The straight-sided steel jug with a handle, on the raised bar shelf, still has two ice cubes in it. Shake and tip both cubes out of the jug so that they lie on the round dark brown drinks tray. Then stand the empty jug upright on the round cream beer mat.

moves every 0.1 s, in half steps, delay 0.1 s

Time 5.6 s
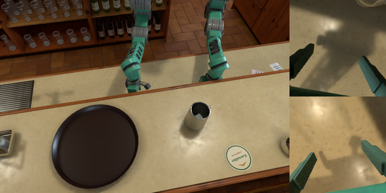C559 R490748393509599492482494402104e494716487 L589748400500600500402500482104e606706491

hold
R498482500496506504500
R496452500489516511500
R494430500485524515500
R492424502483530515500e504502508 Le500498500
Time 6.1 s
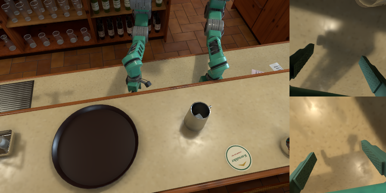C559 R489739393502599485473486405104e495716489 L589748400500600500402500482104e606706491

R492422500483532513500e504502504
R494426500483532511500e504494502
R494430498484534509500
R494436498484536507500
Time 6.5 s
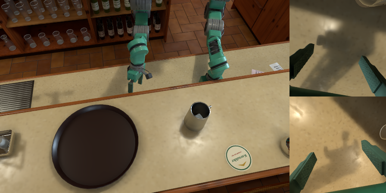C559 R488724393489596473453471416104e496715489 L589748400500600500402500482104e606706491

R496440498482536505500
R496440498482534505500
R496442496484534503500
R496442494482536501500
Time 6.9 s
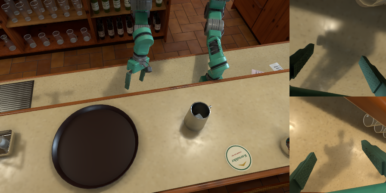C559 R487711393478591466434460436104e497713488 L589748400500600500402500482104e606706491

R498442492482534501500
R498442492482534501500
R498440490480534501500
R497440486478532501500
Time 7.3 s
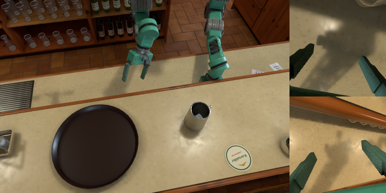C559 R486698391469586460421453461104e498709484 L589748400500600500402500482104e606706491

R501436480478532501500e512490463 Le500498500
R501432474476532503500
R504428460476530505500
R507426450474528507500
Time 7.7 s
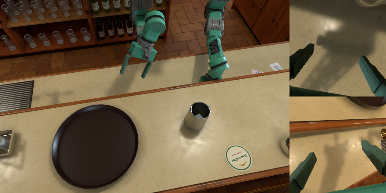C559 R487684385457578455416447489104e502706475 L589748400500600500402500482104e606705491

R509426435474526509500
R512428425475524511500
R514436427476520509500
R515448439480520501500
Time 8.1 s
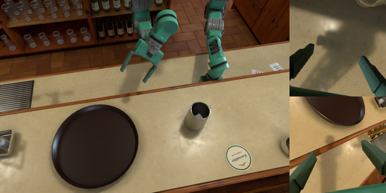C559 R489669371444567451420442514104e508699461 L589748400500600500402500482104e606705491

R510468459469532484500
R503488482450552464500
R500500496437566451500
R500502500435570447500
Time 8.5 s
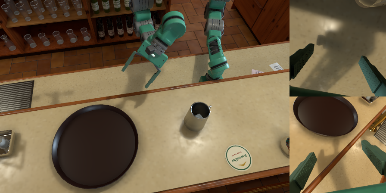C559 R491665366441564451422472556104e511698454 L589748400500600500402500482104e606705491

R500500500450554458500
R500500500477526481500
hold
hold
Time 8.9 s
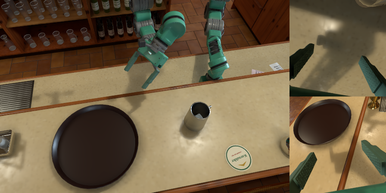C559 R491665366441564451436500577104e511699452 L589748400500600500402500482104e606705491

hold
B500501505
B501503517
B501505532
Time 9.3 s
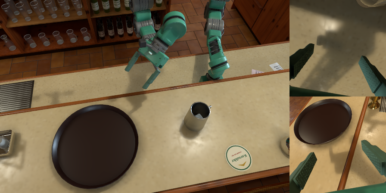C559 R494665364442564450434500575104e513699451 L592748401500600500402500480104e607705492

B501508547
B501510559
B502511567
B502512570
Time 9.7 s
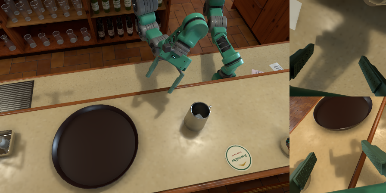C559 R524665357451564441423500564104e528699446 L614748409500600500407500464104e614705502

B502512568
B501511562
B501509553
B501506540
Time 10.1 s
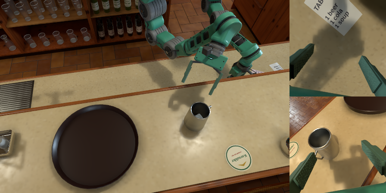C559 R559665354463564433412500548104e546699443 L638748423500600500415500447104e620705513

B501503524
hold
hold
hold
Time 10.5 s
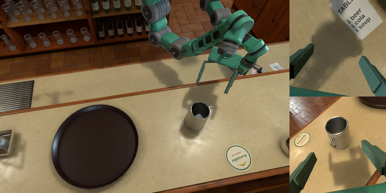C559 R566665354466564431410500544104e550699442 L642748426500600500417500444104e621705516

hold
hold
R491516484498500500500
R480534469496500502500
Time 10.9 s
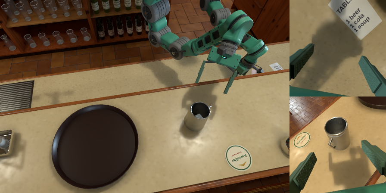C559 R566666353466564431410500544104e550700442 L642748426500600500417500444104e621705516

R472550453494500504500
R469552445494500502500
R467556440494500502500
R467554438494500502500
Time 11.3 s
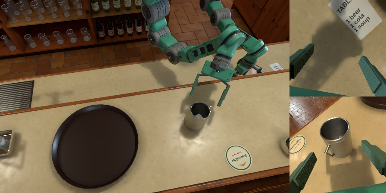C559 R560677342465561429410500544104e545708440 L642748426500600500417500444104e621705516

R469550441
R473542449
R480532459
R484524469
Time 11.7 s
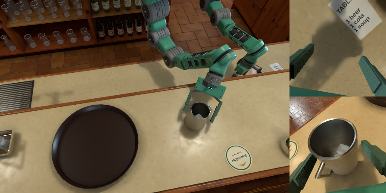C559 R554686331464559428410500544104e542712437 L642748426500600500417500444104e621705516

R491512482498498500500
hold
hold
hold
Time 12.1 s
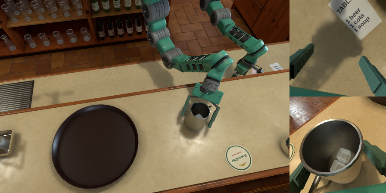C559 R553688329465559427410500544104e541713437 L642748426500600500417500444104e621705516

R502496504
R502494506500500500460
R502496506500500500460
R500498502500500500460
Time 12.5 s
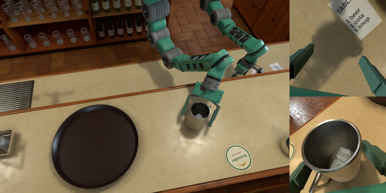C559 R553687330465559427410500544104e541713437 L642748426500600500417500444104e621705516

hold
R500500500500500500460
R500500500500500500460
R500500500500500500460
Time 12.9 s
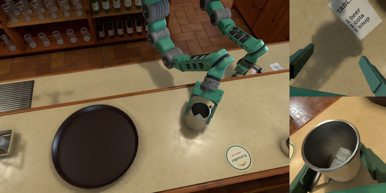C559 R553687330465559427410500544081e541713437 L642748426500600500417500444104e621705516

R500500500500500500490
R500498500500500500490
R500486500500500500490
R500468500
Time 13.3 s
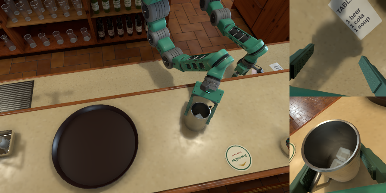C559 R553686330465559427410500544080e541713437 L642748426500600500417500444104e621705516

R500442500
R500432500
R500452500
R500484500
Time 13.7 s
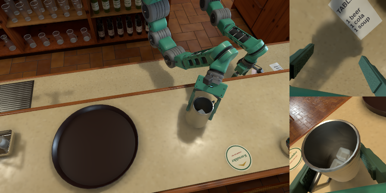C559 R553675330465559427410500544080e543706433 L642748426500600500417500444104e621705516

hold
hold
hold
hold
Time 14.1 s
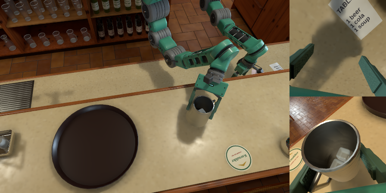C559 R553675330465559427410500544080e543706433 L642748426500600500417500444104e621705516

hold
R474494493504496508500
R445488485509490516500
R421486478513486521500
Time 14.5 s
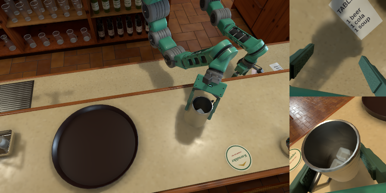C559 R548674328464559428409494540080e541705432 L642748426500600500417500444104e621705516

R411488474513482525500
R405490475515482527500
R403490475515482527500
R403492473515480527500
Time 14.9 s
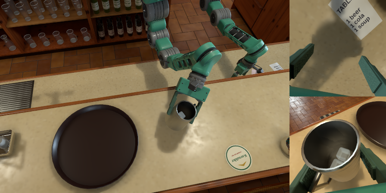C559 R528672323462560430408472526080e533703428 L642748426500600500417500444104e621705516

R403492473515480527500
R403492475515482527500
R401492475515482527500
R403496475517480527500
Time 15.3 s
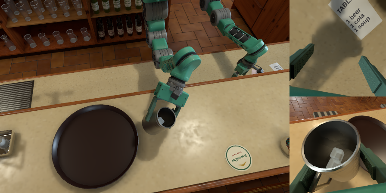C559 R507671317460560431413452509080e523701425 L642748426500600500417500444104e621705516

R403494475517480527500
R403496473517480527500
R403494473517482525500
R401496473517482525500
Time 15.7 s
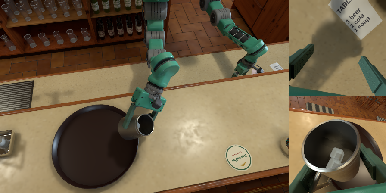C559 R487670311458562433424436489080e514697421 L642748426500600500417500444104e621705516

R403496475517480525500
R405498475517480525500
R403498473517480527500
R401496473517480527500
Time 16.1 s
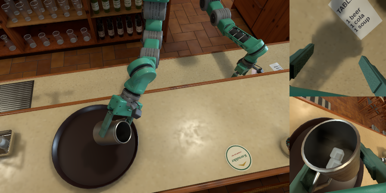C559 R469670306456562435438427472080e507692419 L642748426500600500417500444104e621705516

R401498473517480525500
R403498475517480525500
R403500473519480525500
R405500473519480523500
